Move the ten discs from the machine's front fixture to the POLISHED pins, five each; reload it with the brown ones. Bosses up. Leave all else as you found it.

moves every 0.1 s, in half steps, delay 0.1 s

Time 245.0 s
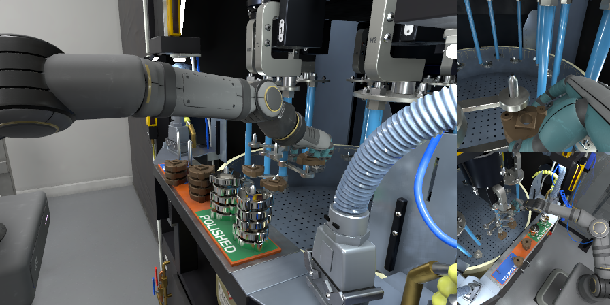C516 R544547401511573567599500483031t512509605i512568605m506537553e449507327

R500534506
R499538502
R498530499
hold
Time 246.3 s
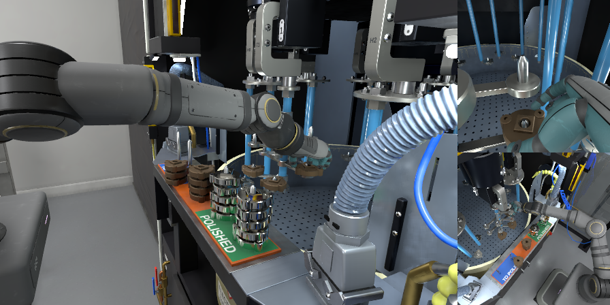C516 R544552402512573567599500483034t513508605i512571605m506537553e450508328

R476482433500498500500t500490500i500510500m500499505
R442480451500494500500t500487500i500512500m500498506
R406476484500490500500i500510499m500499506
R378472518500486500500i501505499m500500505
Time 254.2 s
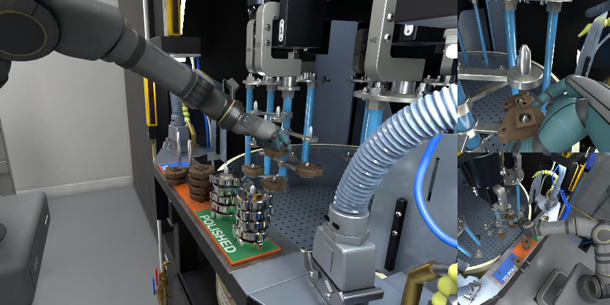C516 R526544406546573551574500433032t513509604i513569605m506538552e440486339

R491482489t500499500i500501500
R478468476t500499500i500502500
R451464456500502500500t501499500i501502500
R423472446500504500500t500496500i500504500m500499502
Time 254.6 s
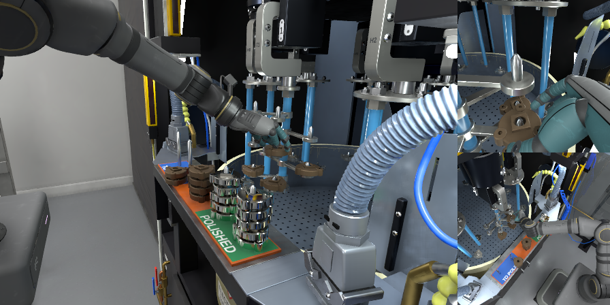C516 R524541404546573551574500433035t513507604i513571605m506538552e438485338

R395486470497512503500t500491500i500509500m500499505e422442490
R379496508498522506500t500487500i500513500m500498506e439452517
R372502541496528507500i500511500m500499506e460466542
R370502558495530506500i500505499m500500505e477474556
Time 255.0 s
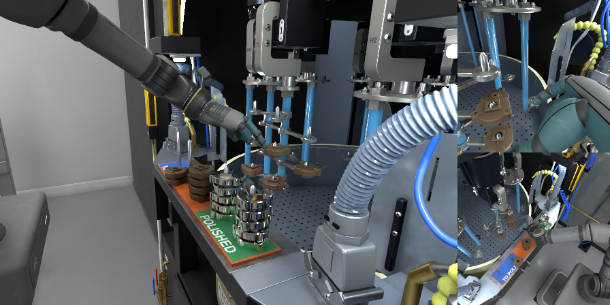C516 R508539400549574547569500428051t513496605i513583606m506536557e426476335

R369502563495532506500e487484562
R368502564496532505500i499501500m500500502e497492566
R370502566498532506500
R370504566496532507500
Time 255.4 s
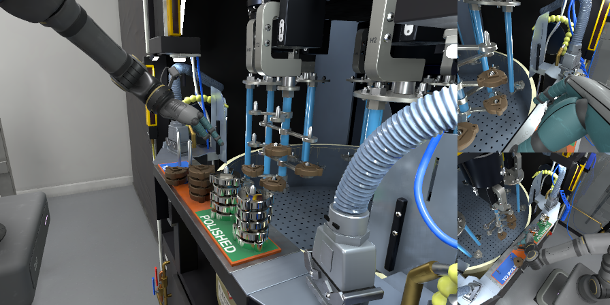C516 R487539410554576536555501417054t513493604i513583606m506536562e423472344

R375512562496530507500
R384526557495528506500
R418556541496520505500
R454582524
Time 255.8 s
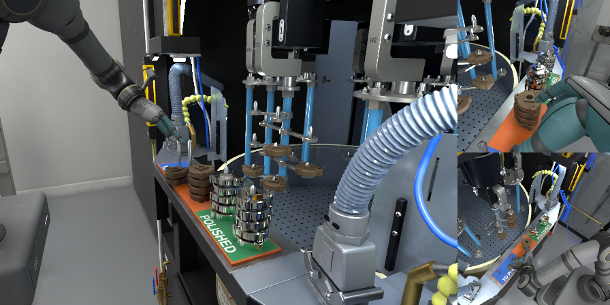C516 R469541418556578527542501409055t513493604i513585605m506536562e425474357

R481590510
R493580502e537538534
R497552500
hold
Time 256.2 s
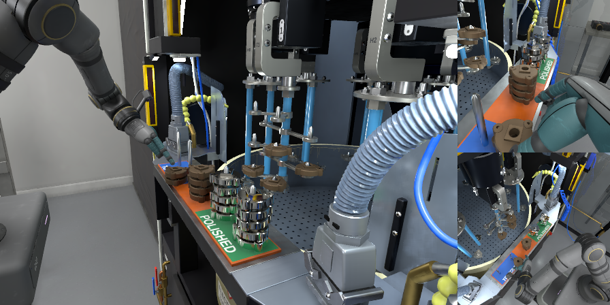C516 R463555421557579523538500407055t513493604i513585605m506536562e431480366

hold
R501502498
hold
hold
R514516502t499506500i500494500
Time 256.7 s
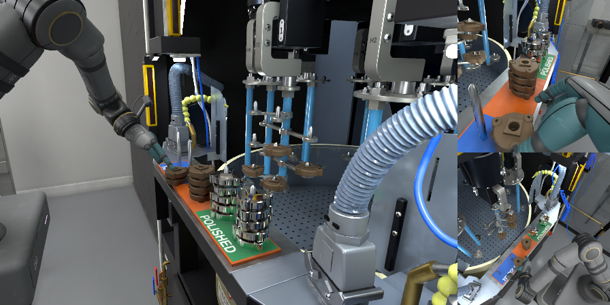C516 R463557421557579523538500408055t513493604i513585605m506536562e433482367

R526532506t499511500i500488500
R527540505t499512500i500488500
R520534504t500510500i500489500
R510522501t500510500i500495500
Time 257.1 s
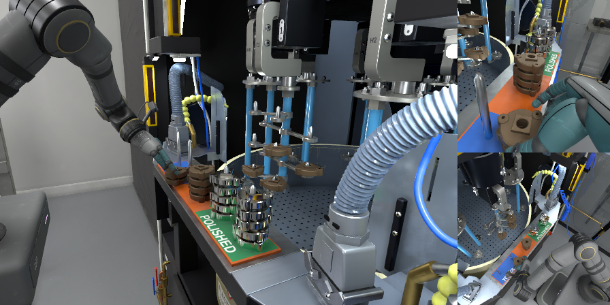C516 R466562422557579523538500407038t512504605i513573605m506536562e435485369

Rt500504500i500495500
Rt500501500
Rt500508499i501490499m500500499
Rt501516498i502483498m500500497
Rt501519498i502482497
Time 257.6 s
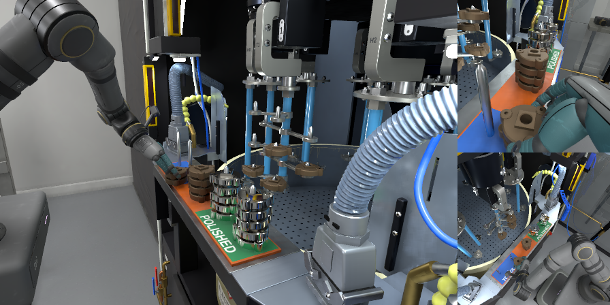C516 R467564422557579523538500408033t513507605i513569605m506536562e436486370

Rt501521497i502480496m500500497
Rm500500497
R500492500
R500486500m500500497
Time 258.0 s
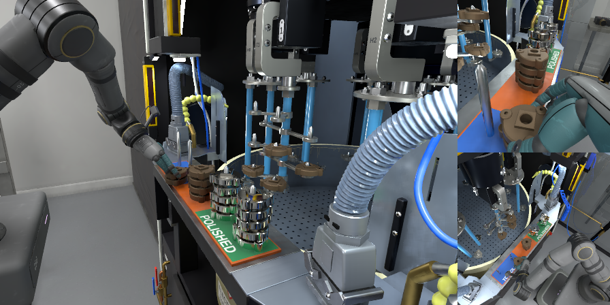C516 R467564422557579523538500408031t513508604i513567605m506536557e436486370

R501480498
R501474498
R501456498m500500498
R501434498
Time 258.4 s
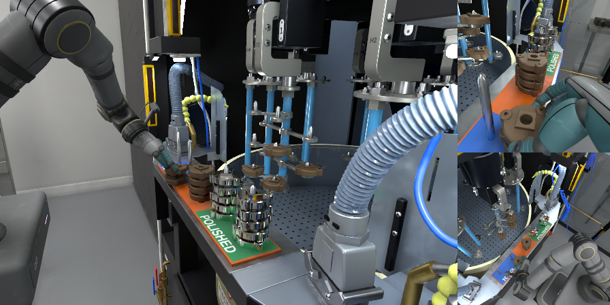C516 R467561422557579523538500408031t512508604i513567605m506536555e435485369

R500420500
R501418498t503521497m500501499e474470475
R501424498
R508432496
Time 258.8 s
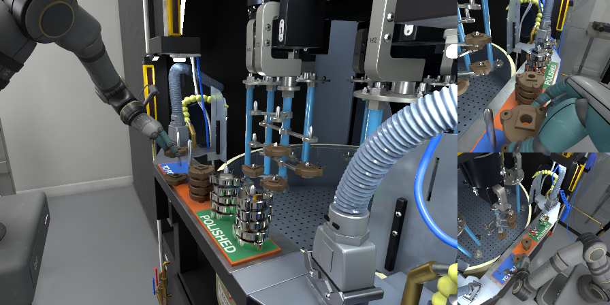C516 R467549422557579524538500408031t512508604i513567605m506537553e431480365

R534442494500494500500
R566450493500486500500
R604464488501476498500
R628474484501470498500
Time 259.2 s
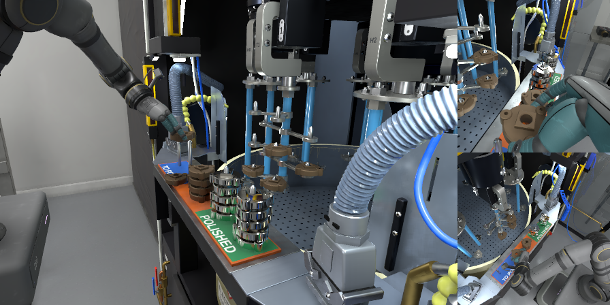C516 R471541422556579525541500409031t512508605i513567605m506537553e428476361

R642482483500466497500e521512453
R642484483498466499500
R623488483500470500500
R598488486501476498500
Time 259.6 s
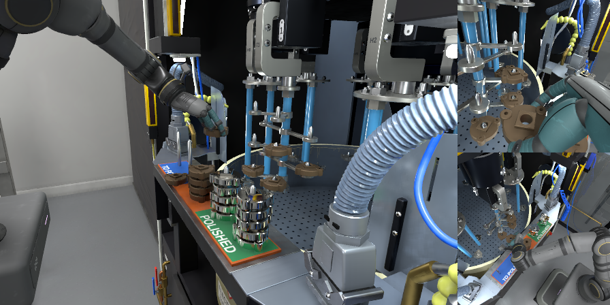C516 R495537420550579535558500418031t513508605i513567605m506537553e431478354

R560492490
R531496494
hold
hold
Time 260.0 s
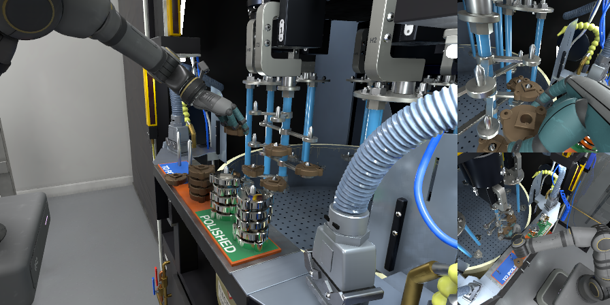C516 R505536419547579539564500423031t513508605i513567605m506537553e434480350

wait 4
R500498500
hold
hold
R498498499
hold
hold
hold
R515498510
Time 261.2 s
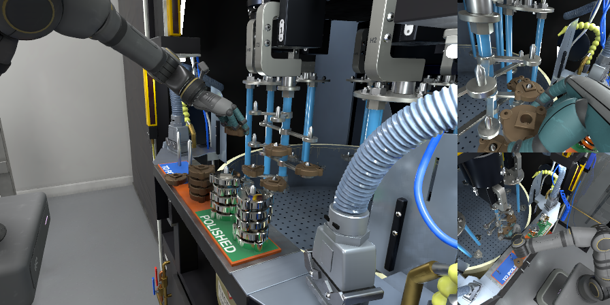C516 R505536419547579540564500423031t513508605i513567605m506537553e434480350

R529500522
R543500533
R549502538
R546502536
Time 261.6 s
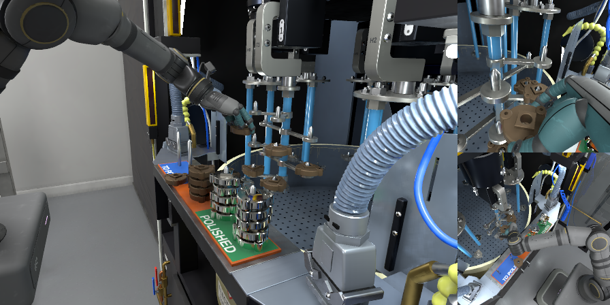C516 R509537422547579540564500423031t513508605i513567605m506537553e437482353

R540506531
R526514519
R514524509
R503534503
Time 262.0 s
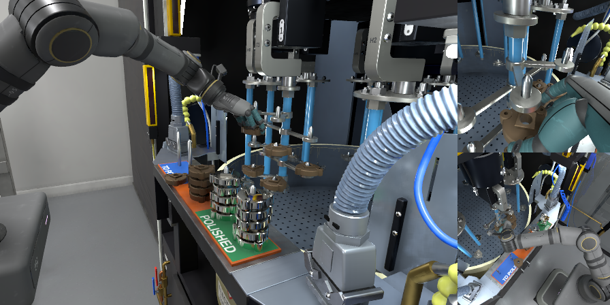C516 R516539428547579539564500423031t513508605i513567605m506537553e441488359

R500538500t503521497i501480497
R500530497
hold
hold
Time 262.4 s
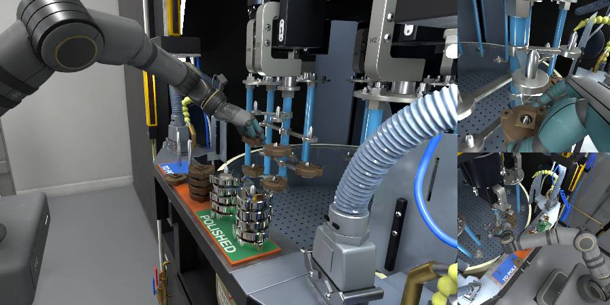C516 R516544428547579540564500423031t513508605i512567605m506537553e442490360

hold
hold
R500500500e507506495
Re519520487
Re531538479
